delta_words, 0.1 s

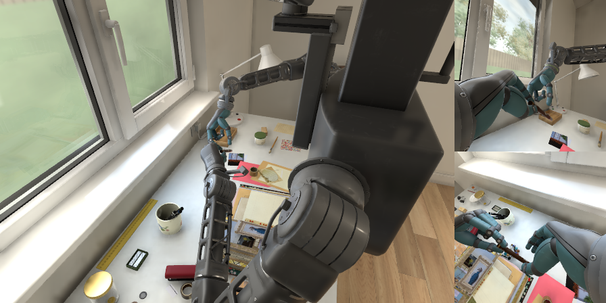R -20 554 822, 37 73 -57, -89 45 0, 32, tips 15 23 124, 24 71 125, 6 71 125, -10 40 66. L -26 539 751, 26 50 83, 59 60 -55, 0, tips 16 -36 124, 17 -57 125, 7 -45 63, -10 -43 56. Base. Camera 1503, -1 58 81, 100 1 0

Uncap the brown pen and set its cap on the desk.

R right 1 down 1 near 1 close 7t500506500i500495500m500495500r500500500 L right 0 tipaway 0t503484495i502515494m500500501r500500500 B500500500
